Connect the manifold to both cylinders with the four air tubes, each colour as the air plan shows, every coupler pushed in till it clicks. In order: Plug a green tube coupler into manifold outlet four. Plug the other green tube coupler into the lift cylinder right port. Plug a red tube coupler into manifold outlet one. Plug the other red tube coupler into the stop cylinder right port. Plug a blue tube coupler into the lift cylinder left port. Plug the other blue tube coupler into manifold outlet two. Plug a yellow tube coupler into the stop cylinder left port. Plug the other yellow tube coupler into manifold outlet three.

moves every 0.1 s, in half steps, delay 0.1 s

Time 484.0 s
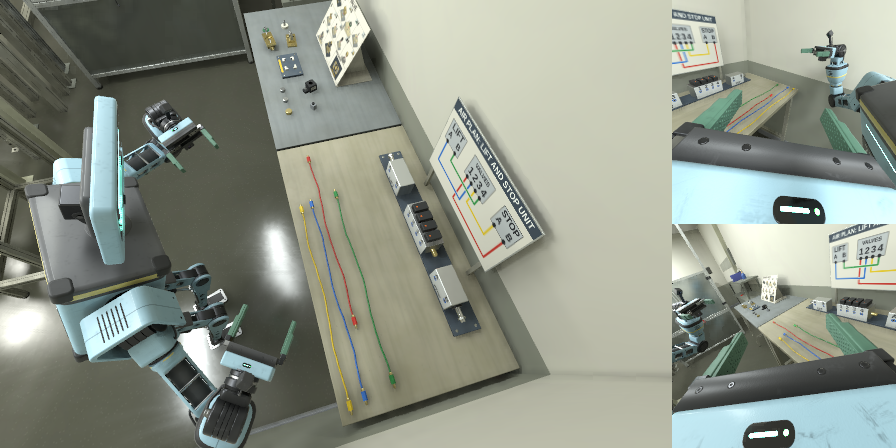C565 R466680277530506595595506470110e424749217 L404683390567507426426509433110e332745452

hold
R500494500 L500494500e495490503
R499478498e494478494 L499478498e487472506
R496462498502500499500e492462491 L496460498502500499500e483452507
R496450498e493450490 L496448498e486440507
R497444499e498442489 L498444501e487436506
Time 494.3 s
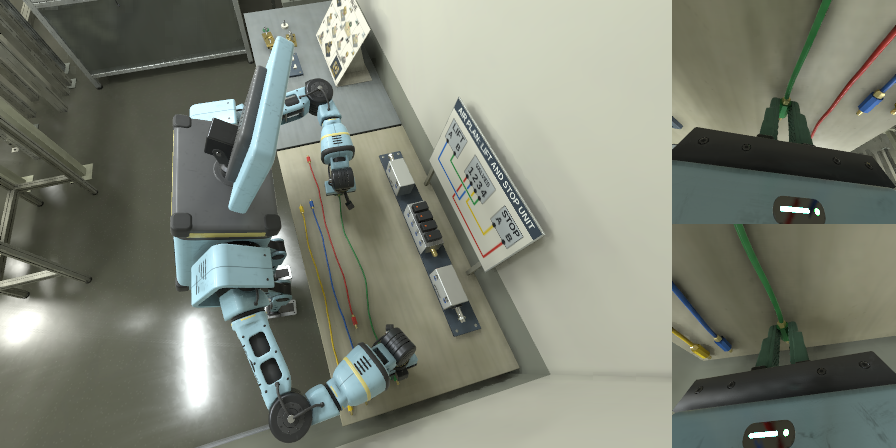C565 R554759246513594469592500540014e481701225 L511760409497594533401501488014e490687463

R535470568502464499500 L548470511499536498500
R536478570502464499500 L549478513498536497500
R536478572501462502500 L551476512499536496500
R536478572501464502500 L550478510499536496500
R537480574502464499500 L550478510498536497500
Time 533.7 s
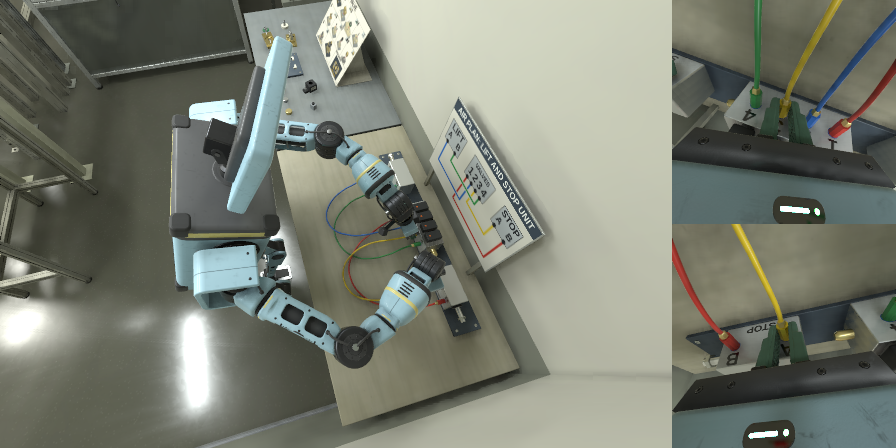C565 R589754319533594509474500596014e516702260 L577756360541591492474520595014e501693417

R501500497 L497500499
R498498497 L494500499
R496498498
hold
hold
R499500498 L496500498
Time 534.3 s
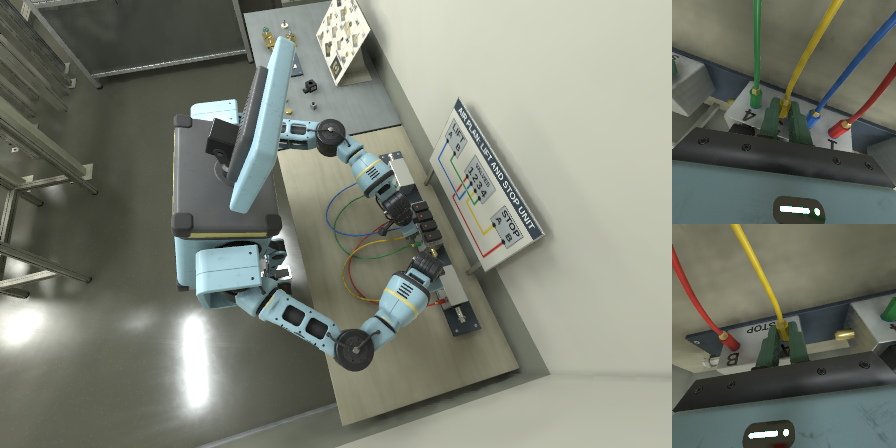C565 R589754319535593509474500596014e515702259 L577756360543590492475520595014e501692419

R500500500500500500514 L499500498501500502514
R500502500
hold
hold
R498498501 L497496499
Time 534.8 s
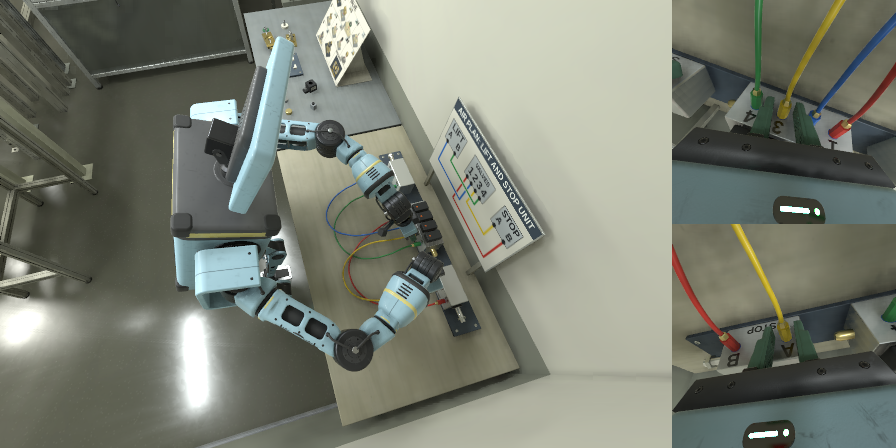C565 R589754318535593509474500596028e515702259 L577756359542590493474520595028e501693418

R493484500 L491484501
R485468495500500500511 L482470502500500500511
R471450493 L466454506
R456440488500500500514 L449442510500500500519
R448436486 L439436514
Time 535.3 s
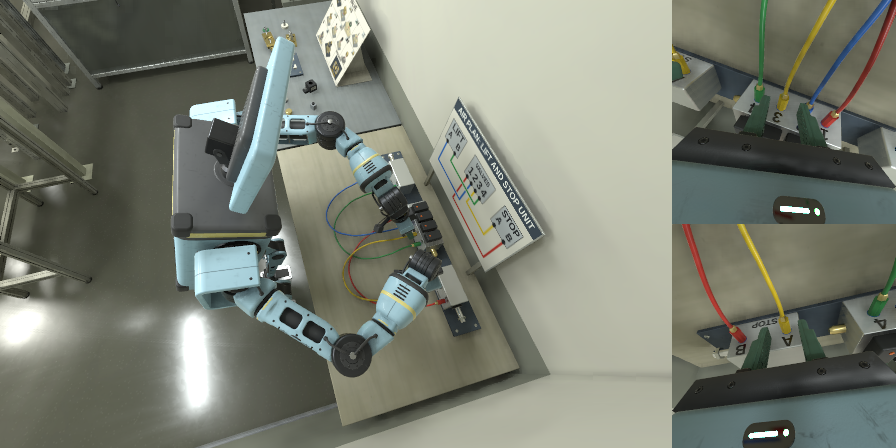C565 R585746317535593510473500596046e514700256 L571748360542590493475520595046e501688423

R443436487501500502511 L433438515500500500510
R442440485 L432440513
R445442486e477470469 L437444513
R456456488498500501500 L450456511
R470470494 L465468509
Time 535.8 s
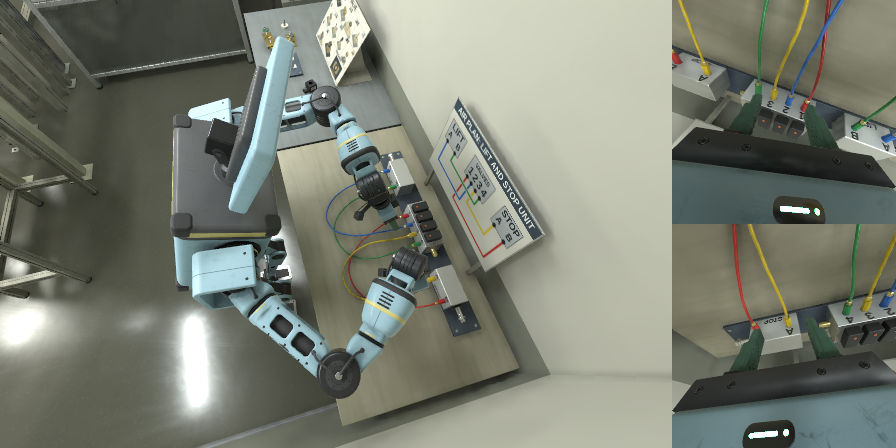C565 R570730313535593510473500596060e508693246 L554732363543590493475520595059e499675437

R486486497 L483486504
L496496501
hold
hold
hold
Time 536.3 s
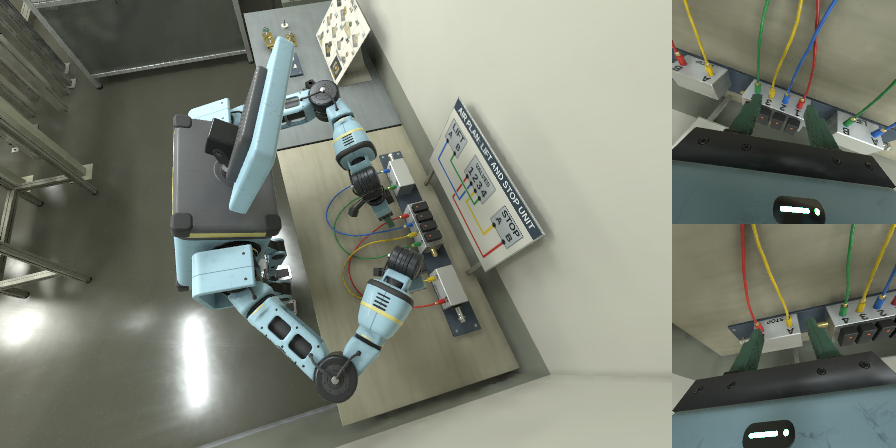C565 R567727312534594509473500596060e506691244 L551729364543590493475520595059e497672439

hold
hold
R500500500
hold
hold
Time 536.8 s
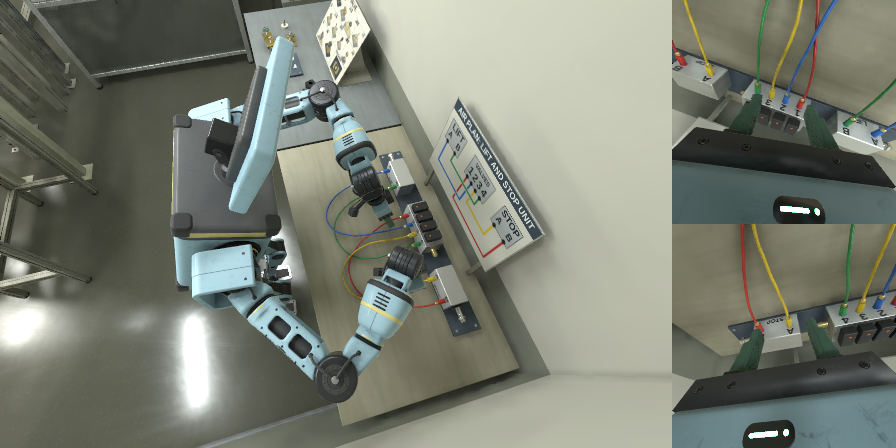C565 R567727312534594509473500596060e506691244 L551729364543590493475520595059e497672439

hold
hold
hold
hold
hold
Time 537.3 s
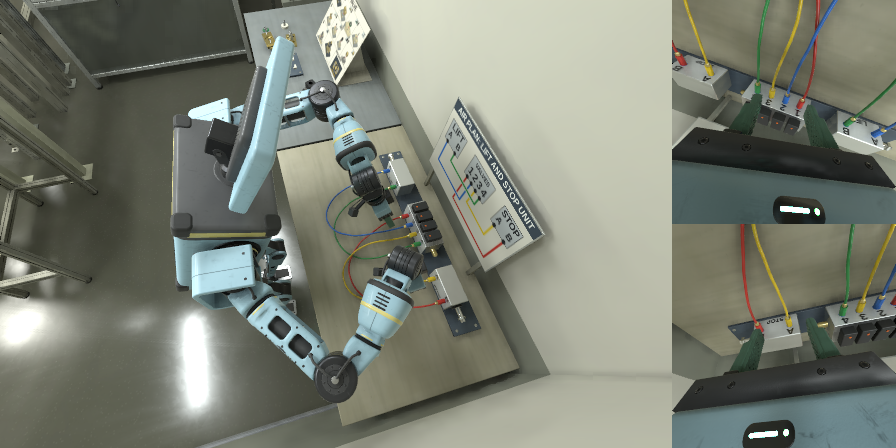C565 R567727312534594509473500596060e506691244 L551729364543590493475520595059e497672439

done
